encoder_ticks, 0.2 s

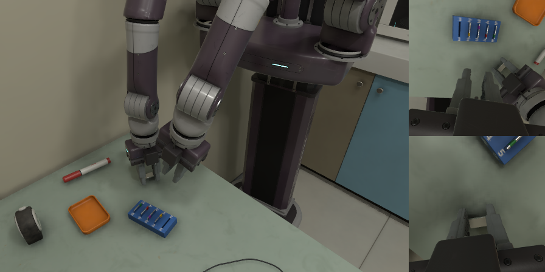R joints -8 63 11 93 -4 10 -49, 471 -132 23, 5 0 -100, 87 -48 5, 29. L joints -15 50 14 81 34 34 -13, 510 -7 144, 1 -33 -95, 0 -95 33, 20. Torso joints 818. Camera 863 316 614, -65 -44 -62, -56 83 0
1954,2769,2170,3101,2006,2165,1488,29,1872,2621,2209,2969,2438,2430,1896,20,818

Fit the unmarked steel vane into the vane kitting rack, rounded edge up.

1949,2741,2182,3137,1941,2111,1392,19,1877,2620,2214,2968,2462,2432,1870,20,818
